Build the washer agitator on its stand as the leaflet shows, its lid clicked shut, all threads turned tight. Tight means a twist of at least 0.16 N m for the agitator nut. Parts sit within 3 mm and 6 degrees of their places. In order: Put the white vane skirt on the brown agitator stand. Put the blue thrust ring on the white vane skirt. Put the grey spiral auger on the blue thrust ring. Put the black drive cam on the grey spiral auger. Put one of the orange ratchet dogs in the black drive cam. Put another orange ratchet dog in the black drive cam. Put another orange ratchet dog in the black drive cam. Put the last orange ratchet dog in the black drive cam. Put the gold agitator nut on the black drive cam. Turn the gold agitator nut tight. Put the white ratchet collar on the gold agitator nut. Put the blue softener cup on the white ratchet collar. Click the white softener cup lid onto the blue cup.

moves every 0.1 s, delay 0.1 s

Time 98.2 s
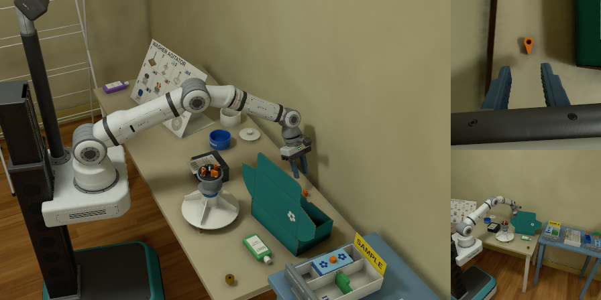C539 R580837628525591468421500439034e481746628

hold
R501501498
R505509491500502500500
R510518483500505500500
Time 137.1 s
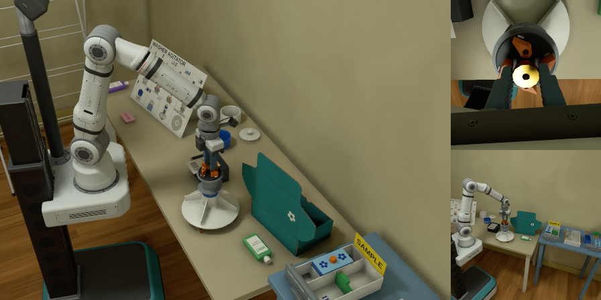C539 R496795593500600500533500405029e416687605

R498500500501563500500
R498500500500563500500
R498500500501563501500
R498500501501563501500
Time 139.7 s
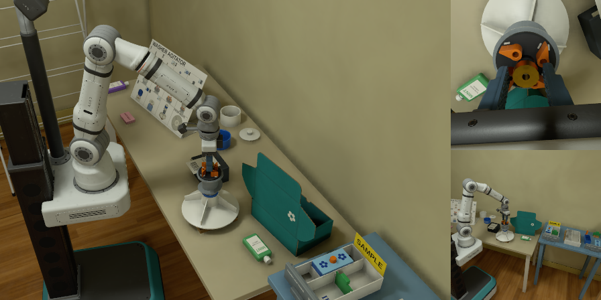C539 R495795593500600501492499600039e416687605

R500499500500439500500
R500499500500437500500
R500500500500436500500
R500500500500436500500
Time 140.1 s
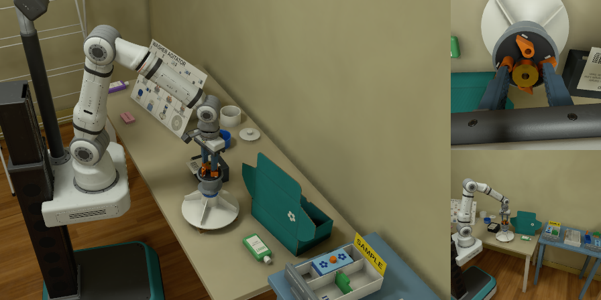C539 R495795593500600501428499570039e416687605

R500500500500436500500
R500500500500436500500
R500500500500436500500
R500500500500436500500
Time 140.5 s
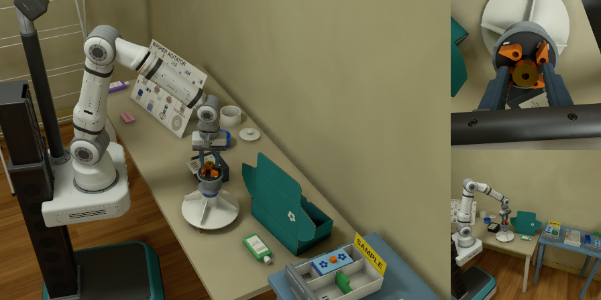C539 R495795593500600500401500487039e416687605

R500500500500436500500
R499500500500436500500
R500500500500436500500
R500500500500440500479
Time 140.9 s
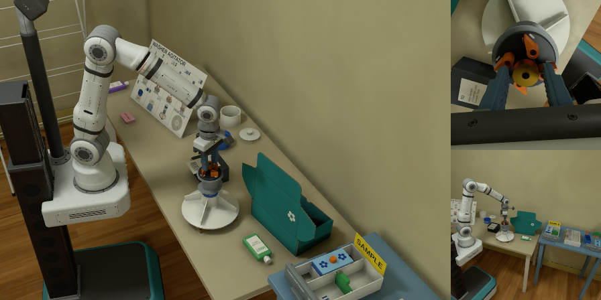C539 R495795593499600500448500414039e416687605

R500500500500461500500
R500499500500484500500
R500499500
hold
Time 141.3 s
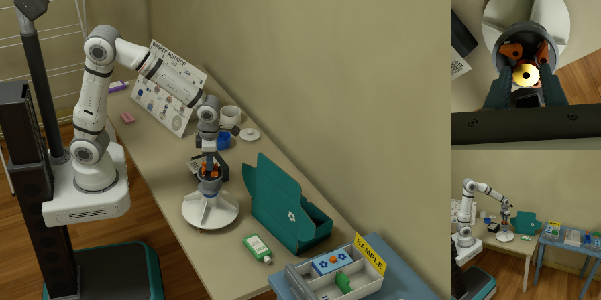C539 R495795593499600500503500400029e416687605

hold
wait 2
R500500500500521500500
R500500500500542500500
R500500500500553500500
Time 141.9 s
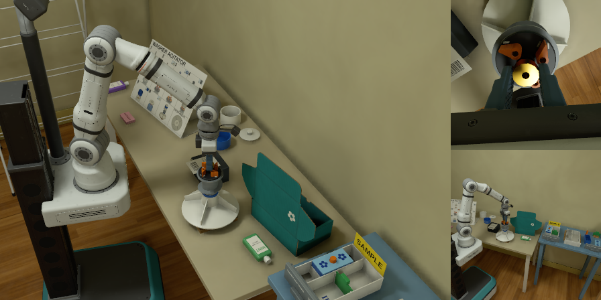C539 R495795593499600500494500400029e416687605

R500500500500553500500
R500500500500553500500
R500500500500553500500
R500500500500554500500
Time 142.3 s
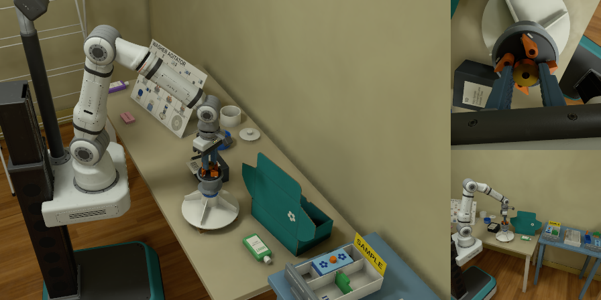C539 R495795593500600500422500438029e416687605

R500500500500552500500
R500500500500542500500
R499500499500532500500
R499500499500526500500
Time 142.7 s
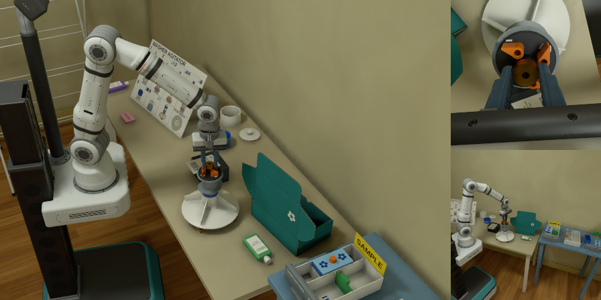C539 R495795593500600500400500498029e416687605

R499500499500525500500
R499500499500525500500
R499500499500523500500
R499500499500515500500
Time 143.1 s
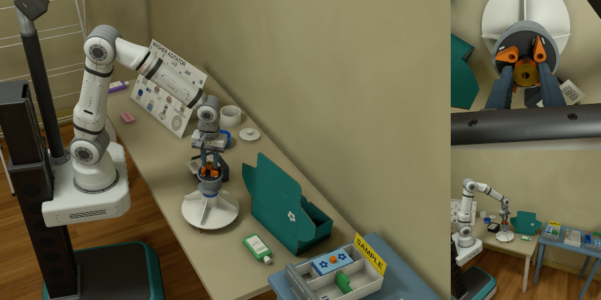C539 R495795593500600500404500528029e416687605

hold
R499500500500502500500
hold
hold
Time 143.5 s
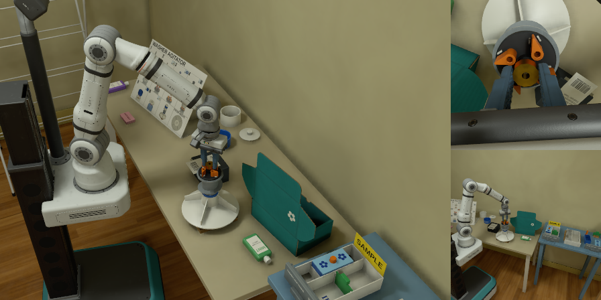C539 R495795593500600500409500540029e416687605

R499500500500501500511
hold
hold
R499499500500500500500
R500499500
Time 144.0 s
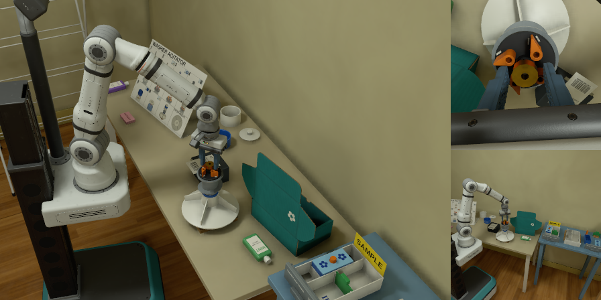C539 R495795593500600500409500541040e416687605

hold
hold
R500486500
R501474502500498500500
R505475511500488499500
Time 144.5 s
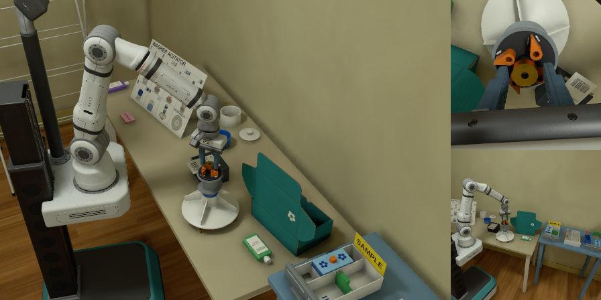C539 R495793593500600500409500541040e415686605

R510488521501478499500
R513500529501471499500
R512505531501469498500
R510508532501468498500
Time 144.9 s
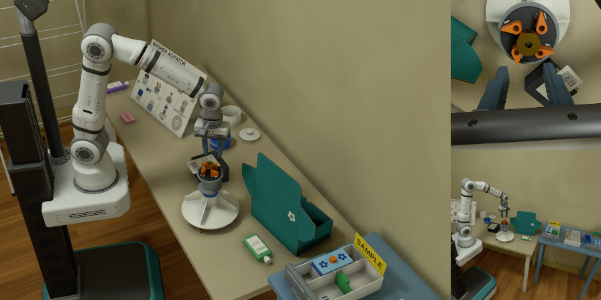C539 R499787600501600501401501516040e414686606

R510508533501469497500
R509508534500469497500
R508508534500469497500
R507508534501468498500
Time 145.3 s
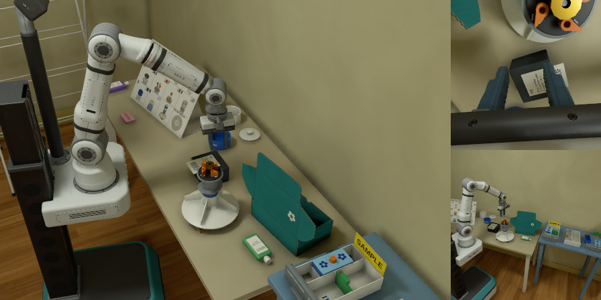C539 R503790614504600503404504472040e418687609

R507509535501468498503
R507509536500469497500
R507509537500469497504
R507509537501469497500
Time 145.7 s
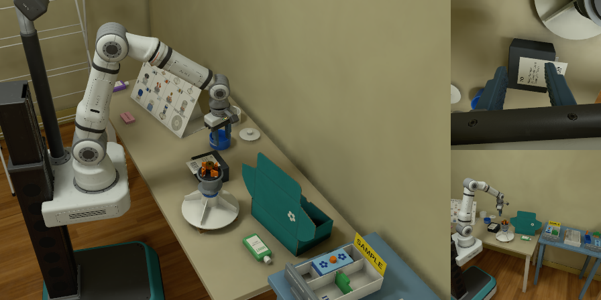C539 R506794630505600505430507429045e423689614

R507511538501468497504
R507511540500468497500
R508512541500469497506
R508513543500469497500
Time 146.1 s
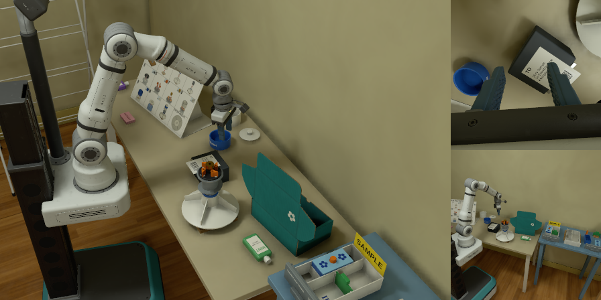C539 R509799646506599508468510406053e429692620

R509514544501469496509
R510515546501469496500
R510516548501469496510
R510517550500468496500
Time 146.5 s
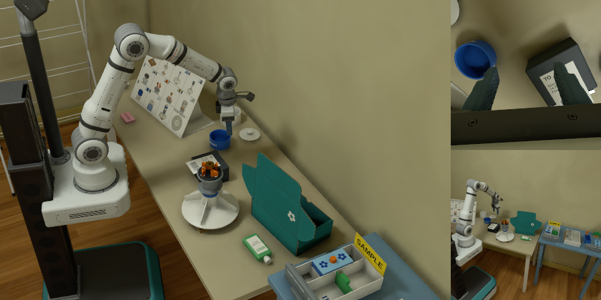C539 R513804662507599511506511401064e435695626

R510517552500468496510
R508517553501469496500
R506518554501469496510
R503518555501469495500
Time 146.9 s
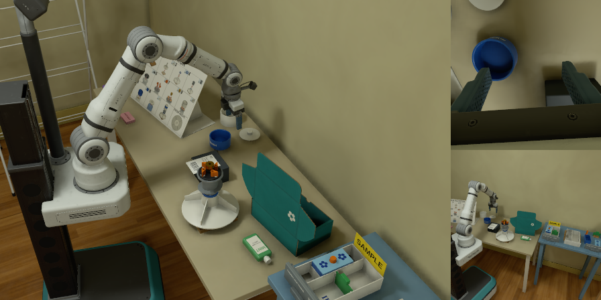C539 R517811683506599514549509413082e443703637

R501517557501469495510
R499517557501469495500
R497517555501470495507
R496515550501474495500
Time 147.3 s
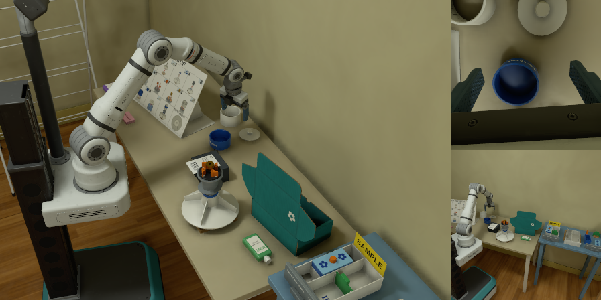C539 R517819706505598517582505443101e448712649

R495512543501478496503
R495509532501483497500
R496506521501488498500
R498502511
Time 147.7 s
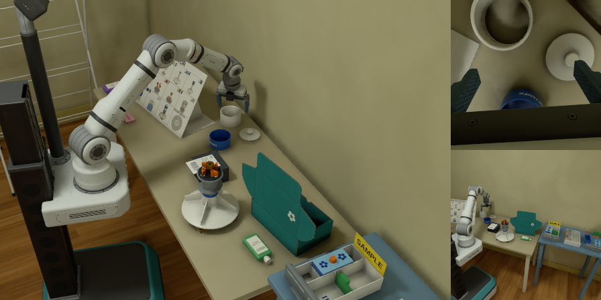C539 R515825725505598520597501475110e450721660

hold
R500500500
hold
R500501501
R500507508
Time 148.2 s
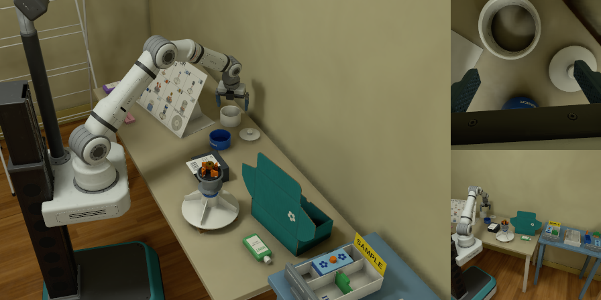C539 R515825726505598521597500477110e450722660

R499514517
R499520524
R498522525
R498524522
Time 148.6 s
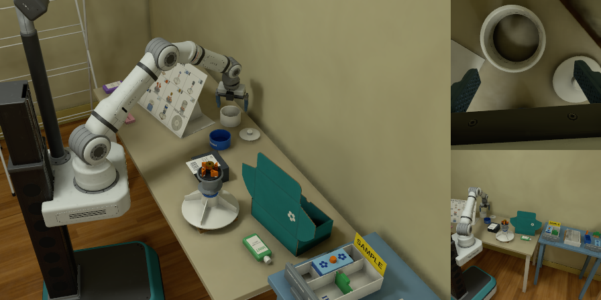C539 R515830732505598520597500477110e452727664

R497525518
R497525512
R498523507
R498519504
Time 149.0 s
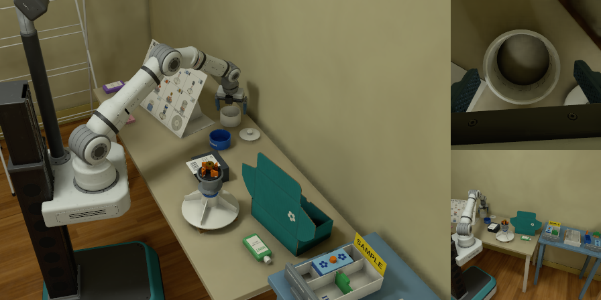C539 R514840740505598520597500477110e453735670

R498515503
R499508502
hold
hold
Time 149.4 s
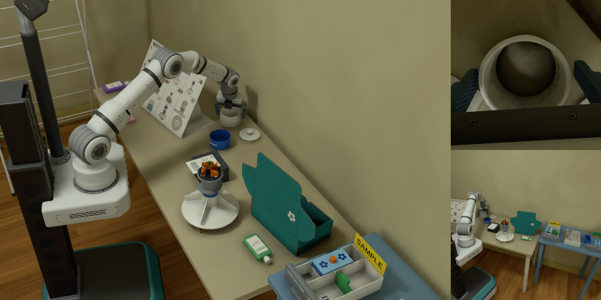C539 R513847741505598520597500477110e454739672

R499500500500500500471
hold
hold
R500499499
hold
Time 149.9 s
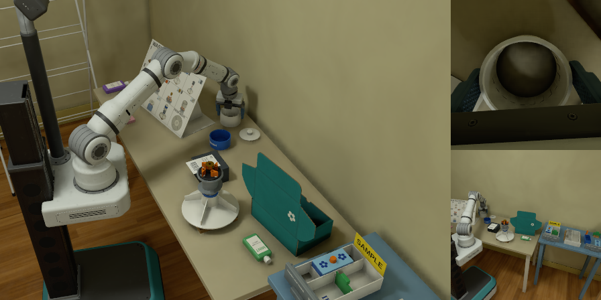C539 R513847741505598521597500477092e454739672

hold
hold
hold
R500485500
R501470497500501500500
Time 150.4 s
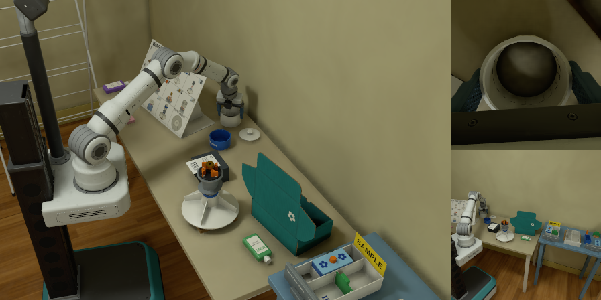C539 R513846741505598520597500477091e454739672

R504458483500504500500
R508457465500507500500
R511460450500510500500
R510466442499512501500
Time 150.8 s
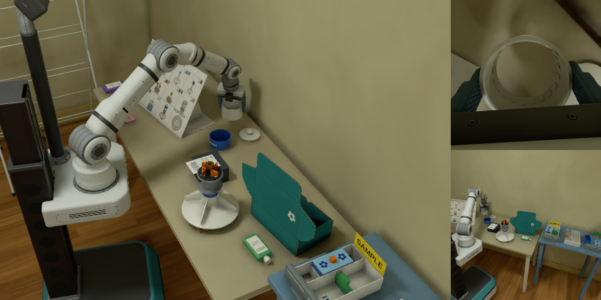C539 R516830732506598520596500471091e452729666

R508470438499514501500
R507471438499514500500
R504470437500514500500
R501470438499514500500
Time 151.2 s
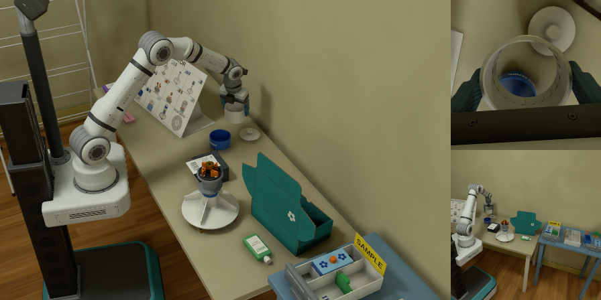C539 R519816704510598519587500451091e447710647

R498469438499514500500
R496468438499514500500
R494468438500515501500
R492469439500515501500
